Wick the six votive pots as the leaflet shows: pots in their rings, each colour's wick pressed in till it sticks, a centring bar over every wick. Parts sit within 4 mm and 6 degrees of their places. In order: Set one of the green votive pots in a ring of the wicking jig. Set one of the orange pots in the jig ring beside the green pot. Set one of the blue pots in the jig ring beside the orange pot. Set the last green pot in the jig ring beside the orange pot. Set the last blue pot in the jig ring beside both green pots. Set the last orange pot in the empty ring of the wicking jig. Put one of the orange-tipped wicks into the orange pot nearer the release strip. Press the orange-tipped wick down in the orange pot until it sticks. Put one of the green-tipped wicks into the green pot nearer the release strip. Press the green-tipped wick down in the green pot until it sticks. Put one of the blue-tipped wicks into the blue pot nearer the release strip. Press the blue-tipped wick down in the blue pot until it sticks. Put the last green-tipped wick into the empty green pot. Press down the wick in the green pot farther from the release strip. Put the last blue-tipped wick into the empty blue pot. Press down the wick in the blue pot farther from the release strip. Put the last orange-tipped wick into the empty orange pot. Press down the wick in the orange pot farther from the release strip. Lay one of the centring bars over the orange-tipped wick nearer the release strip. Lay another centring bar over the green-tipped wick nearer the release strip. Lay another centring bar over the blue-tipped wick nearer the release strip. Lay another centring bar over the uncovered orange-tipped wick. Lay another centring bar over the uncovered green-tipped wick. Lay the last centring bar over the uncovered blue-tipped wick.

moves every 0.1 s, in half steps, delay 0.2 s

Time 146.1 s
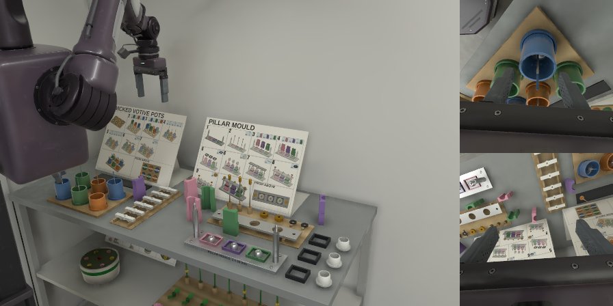C521 R436583578500600500426500567110e439493496 L339664605527596504485500599063e276553559

L499522496500534514500
L499522496500534514500
L500520498502534514500
L498520498504534513500
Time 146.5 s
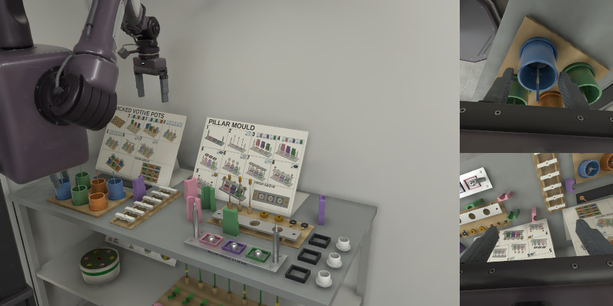C521 R436583578500600500426500567110e439493496 L339669605517598498511500599063e281554568

L497520496504532511500
L498518498504530511500
L498516498506528511500
L500514498503522508500
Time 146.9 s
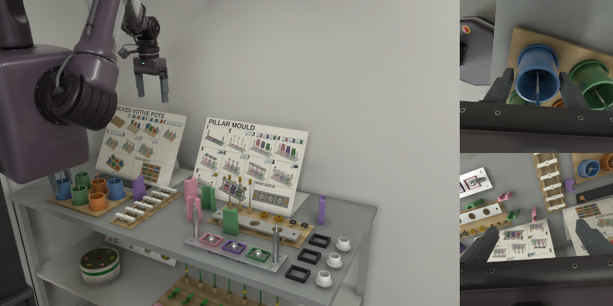C521 R437583578500600500426500567110e439493496 L338674605507600497535500593063e286555575

L502510498503516506500
L500506498503512504500
L500502498503508504500
hold
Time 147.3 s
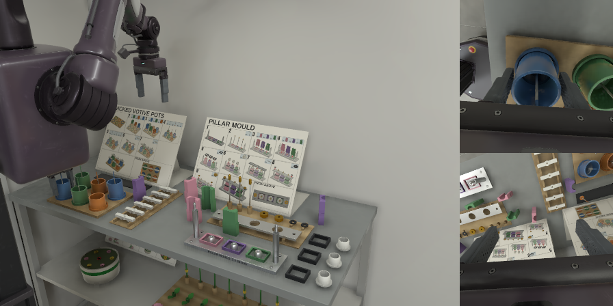C521 R437583578500600500426500567110e439493496 L338677605501600499550500587063e290556579

hold
L499498496
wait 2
L500498498500500500497
L500498498500500500496
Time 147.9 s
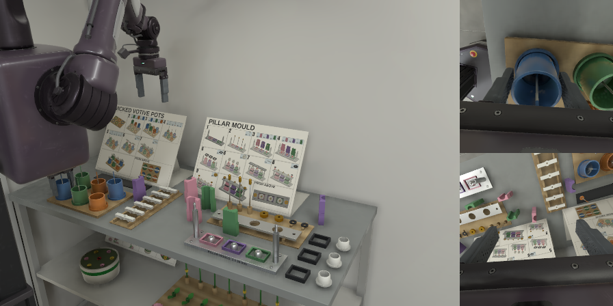C521 R436583578500600500426500567110e439493496 L338678605500600500552500586063e290556580

hold
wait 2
L499498496500500500497
hold
L500498498500500500497
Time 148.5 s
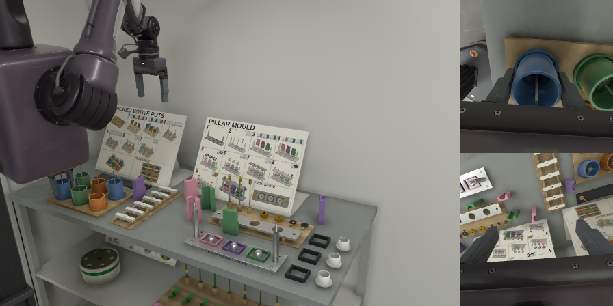C521 R436583578500600500426500567110e439493496 L338678605500600500552500586059e290556580

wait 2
L502498498500500500496
L502500498500500500509
hold
L499502496
hold
L499504496
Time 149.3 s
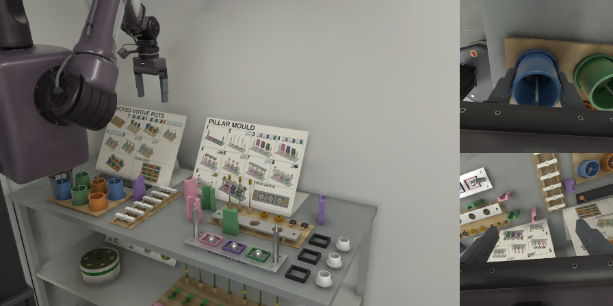C521 R436583578500600500426500567110e439493496 L338678605500600500552500586056e290556580

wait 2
L499504496
hold
L497504496
L497506496
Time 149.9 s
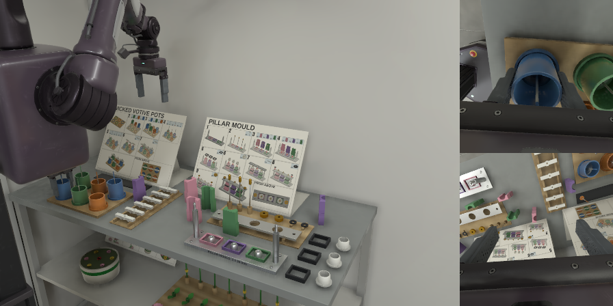C521 R436583578500600500426500567110e439493496 L338678605500600500552500585056e291556580

hold
hold
L497508496
hold
hold
hold
L495510497
hold
hold
hold
L495512497
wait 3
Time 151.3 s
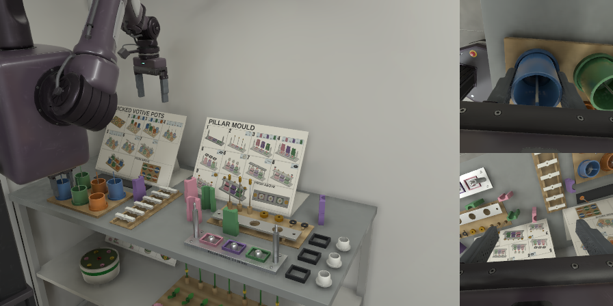C521 R437583578500600500426500567110e439493496 L338678605500600500552500585056e291556580

L495514497
hold
hold
hold
L493516497
hold
hold
hold
L493518495
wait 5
L493514497
L495512497
L495508497
L497502496
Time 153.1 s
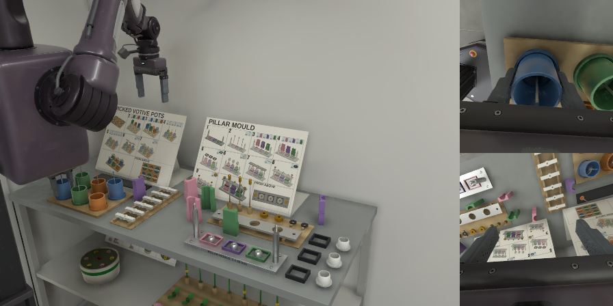C521 R437583578500600500426500567110e439493496 L338678605500600500552500585056e291556580

L498496498
L500496498
hold
hold
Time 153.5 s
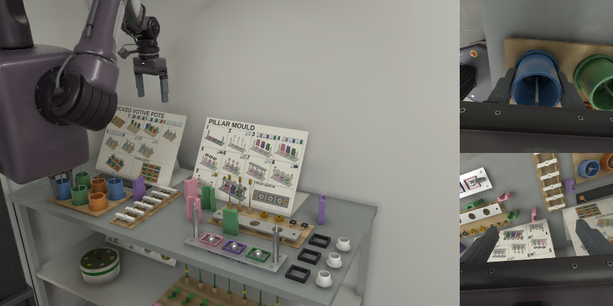C521 R436583578500600500426500567110e439493496 L338678605500600500552500585056e290556580

hold
L499498496502500500510
L500498498502500500508
L500498498500500500500
hold
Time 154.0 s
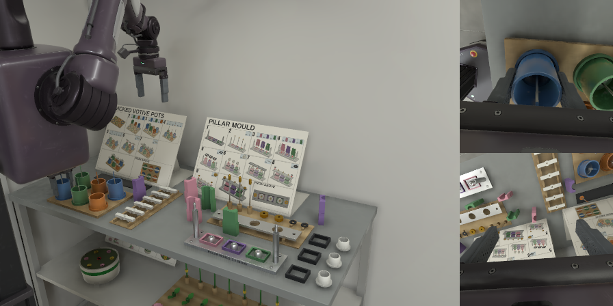C521 R437583578500600500426500567110e439493495 L338678605500600500552500585056e290556579

hold
hold
L501494496500500498500
L501478496497500492500
L503458495492500487500
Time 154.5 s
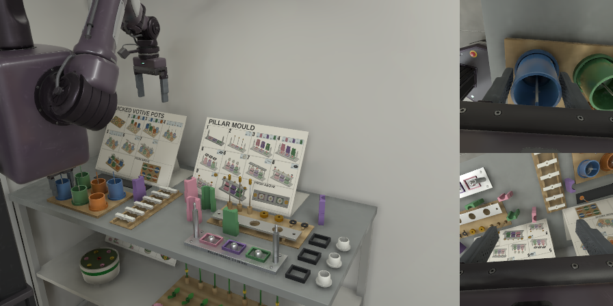C521 R436583578500600500426500567110e439493496 L338678605500600500552500585064e290556580

L505438493489500482500
L505426493486500476500
L505428493486500476500
L505438493486500480500
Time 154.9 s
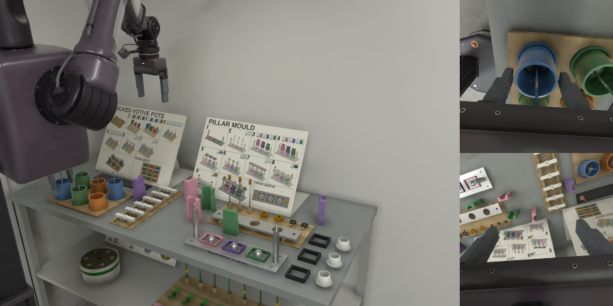C521 R437583578500600500426500567110e439493495 L339669605509599495552500585064e285554573

L505452495489500486500
L504466497494500491500
L504482497497500494500
L501494496
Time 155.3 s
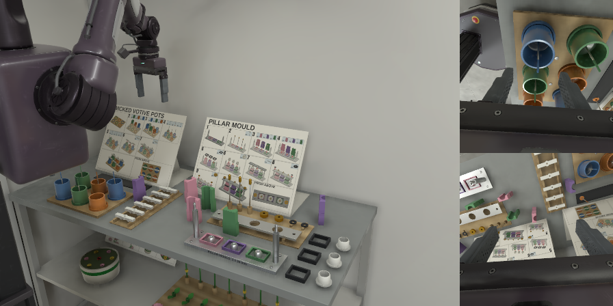C521 R436583578500600500426500567110e439493496 L340656604524596485552500585064e279552566

hold
hold
L521502503500496500462
L546504510500492500500
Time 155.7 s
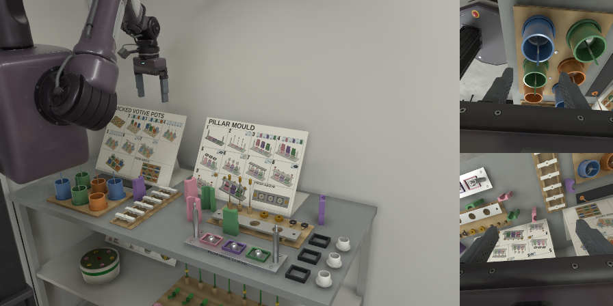C521 R436583578500600500426500567110e439493496 L340654604527595484552500585064e279552565

L570506518500490500500
L587508523500486500500
L596508524500484500500
L600508525502484500500
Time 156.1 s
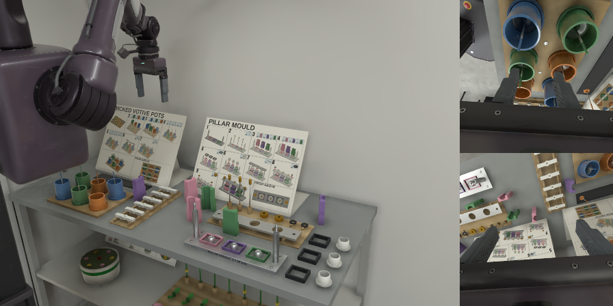C521 R436583578500600500426500567110e439493496 L351655608528595485546500589040e283553571

L600508525502484500500
L600508525500482500500e576506562
L600508525500482500500
L600506527502484500500
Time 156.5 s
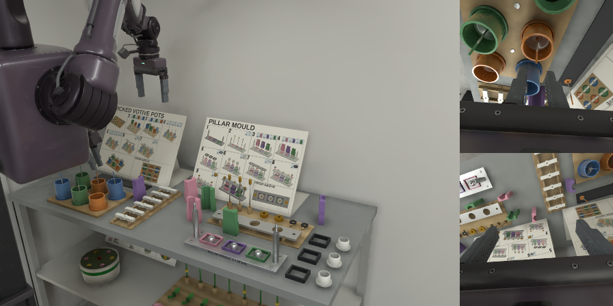C521 R437583578500600500426500567110e439493496 L373658614529595489535500594026e295556584

L596510524502484500500
L592508525502484500500
L578506519500488500500
L564504515500490500500
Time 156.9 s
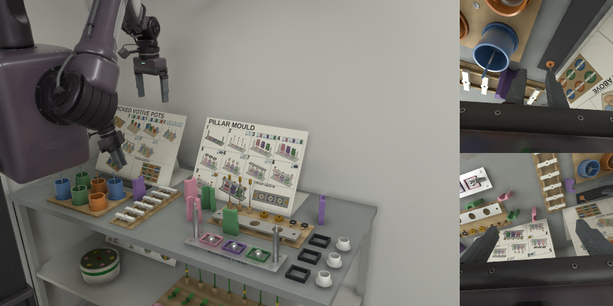C521 R437583578500600500426500567110e439493495 L395660621530595493522500597026e313558595

L547502512502492500500
L534500506502494500500
L516498501
L504498497
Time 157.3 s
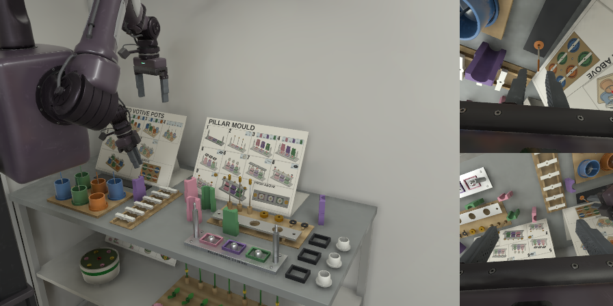C521 R437583578500600500426500567110e439493495 L408661625530595495515500599026e326560599

hold
hold
hold
hold
L500512498
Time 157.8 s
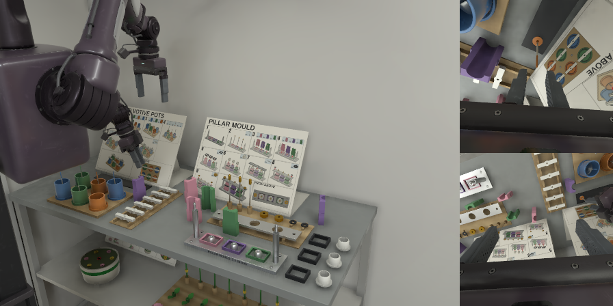C521 R436583578500600500426500567110e439493495 L410661625531595496515500599026e328561599

L500526498
L499534496e521510503
L500532498
L500524498
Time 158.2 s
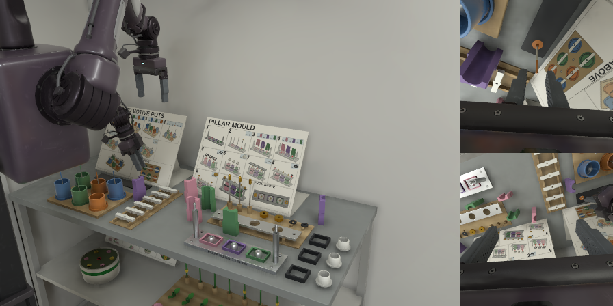C521 R437583578500600500426500567110e439493495 L410665625531595496515500599026e329562600

L499518496
hold
hold
L500498498
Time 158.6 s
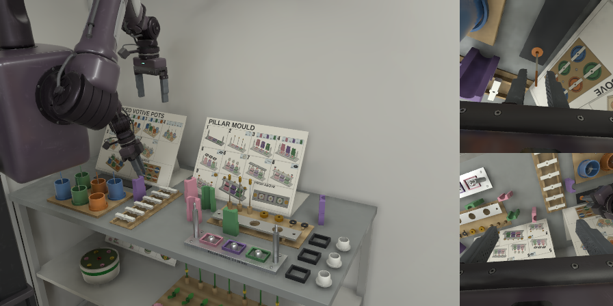C521 R437583578500600500426500567110e439493496 L410671625531595495515500599026e331564600

hold
L499498496500500500474
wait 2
L500498498
hold
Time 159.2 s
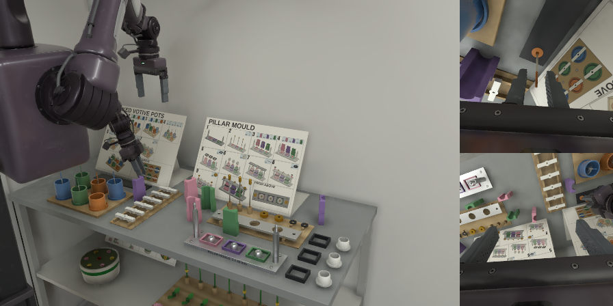C521 R437583578500600500426500567110e439493495 L410671625531595496515500599026e331564600

hold
hold
hold
L499494496
L499476496
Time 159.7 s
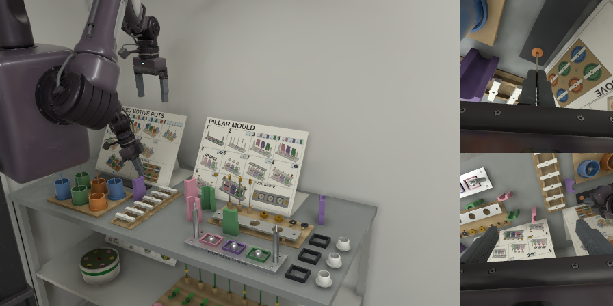C521 R437583578500600500426500567110e439493496 L410671625531595496515500599002e331564600

L500456498
L500434498
L499416494
L494406489500498500500
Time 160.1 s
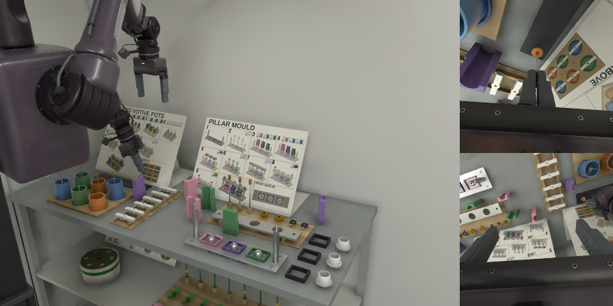C521 R437583578500600500426500567110e439493496 L409665625531595496514500599002e329562600

L486408478500494500500
L470422458500490500500
L455442441500484500500
L447466428498482500500
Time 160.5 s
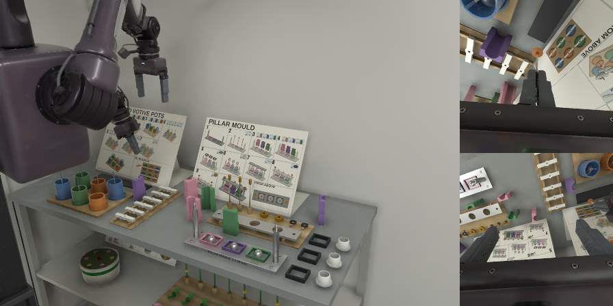C521 R437583578500600500426500567110e439493495 L407645622531595497511499599002e321556598

L442486423498480500500
L441496419500478500500
L441498419500480500500
L442502421498480500500
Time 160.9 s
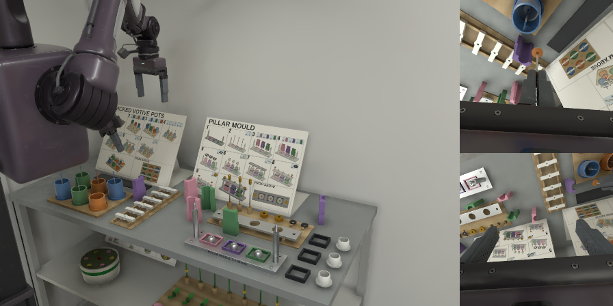C521 R436583578500600500426500567110e439493496 L397639609531595501499500600002e305554591

L442508423498480500500
L450526432500482500500
L460544444500486500500
L473552464500490500500
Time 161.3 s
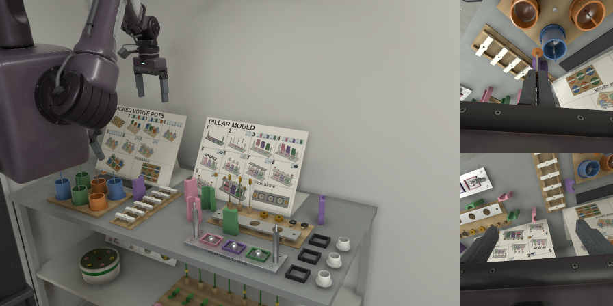C521 R436583578500600500426500567110e439493496 L383640590531595506481500598002e292554581

L487552482
L496544490
L499530496500500500500
L499514496
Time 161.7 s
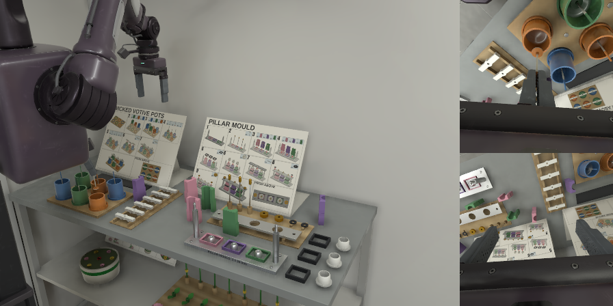C521 R436583578500600500426500567110e439493496 L378652583530595508475500597002e288554577

hold
L499498496
hold
hold
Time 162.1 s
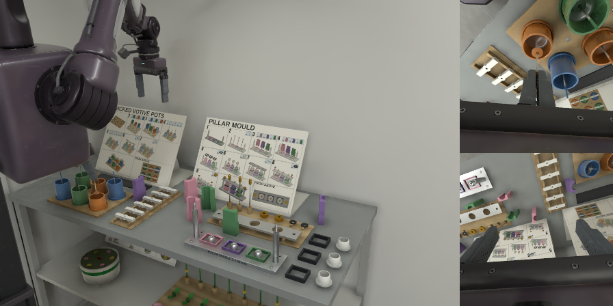C521 R437583578500600500426500567110e439493496 L378655583530595508475500597002e289555578

L499502496
L499508496
L499518496
L501528496
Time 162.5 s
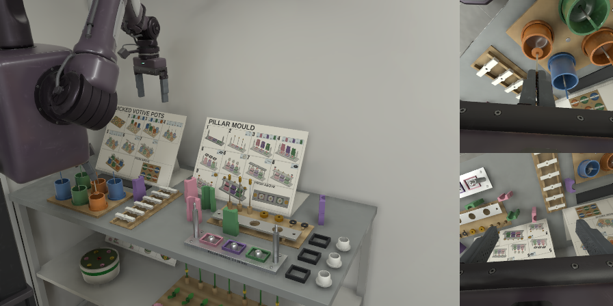C521 R437583578500600500426500567110e439493496 L377656583530595508475500597002e289555578

L499534496
L500534498
L500528498
L501518496
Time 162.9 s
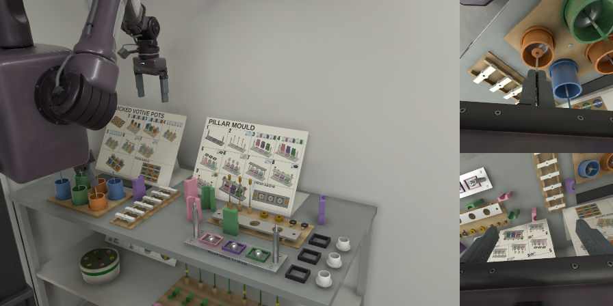C521 R436583578500600500426500567110e439493496 L377662583530595508475500597002e291556581

L499510496
L499506496
L499504496
L500502498
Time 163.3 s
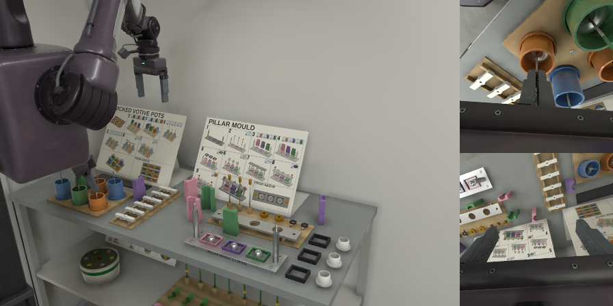C521 R437583578500600500426500567110e439493496 L377666583530595508475500597002e293557582

hold
hold
hold
L499498496500500500510
L499498496500500500506
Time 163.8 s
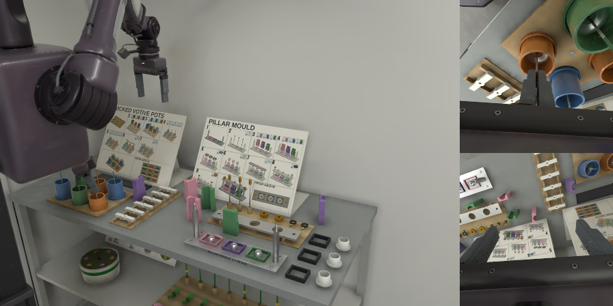C521 R437583578500600500426500567110e439493496 L377667583530595508475500597002e294558582

hold
hold
L502502498501500504500
L504508499499500508500
L506516501498500511500
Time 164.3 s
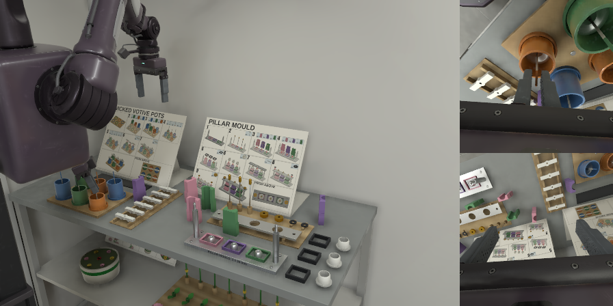C521 R436583578500600500426500567110e439493496 L377667583530595508475500597008e294558582

L508526501496500513500
L506534499498500511500
L502536498
L499532496
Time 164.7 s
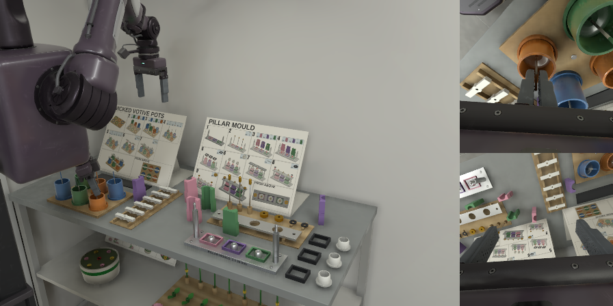C521 R437583578500600500426500567110e439493496 L379671583523597506475500597006e300561587

L497524496
L497516496
L500508498
L502504498
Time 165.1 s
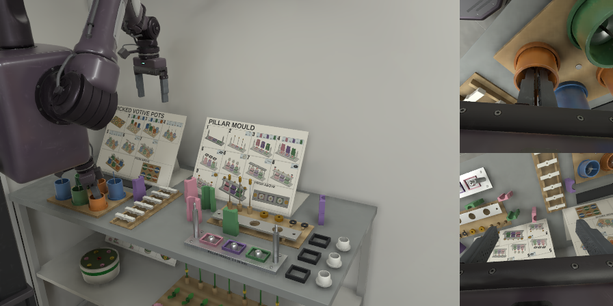C521 R436583578500600500426500567110e439493496 L379678583521598506475500597006e304564589

L502502498
hold
L499500496
L499500496
